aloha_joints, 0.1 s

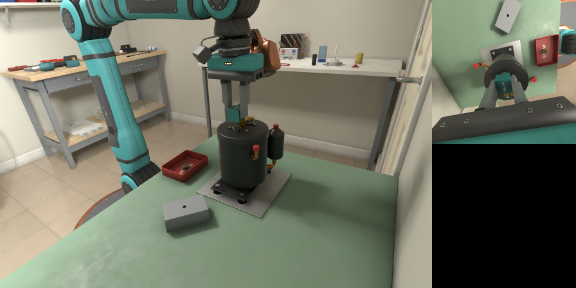R joints 24 -13 106 0 86 -94, 483 -189 217, 0 0 -100, -94 35 0, 29. Camera 572 -703 407, -24 86 -46, 97 23 -7
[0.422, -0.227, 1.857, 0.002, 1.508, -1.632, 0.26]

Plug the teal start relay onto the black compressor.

[0.420, -0.228, 1.882, 0.002, 1.485, -1.630, 0.17]
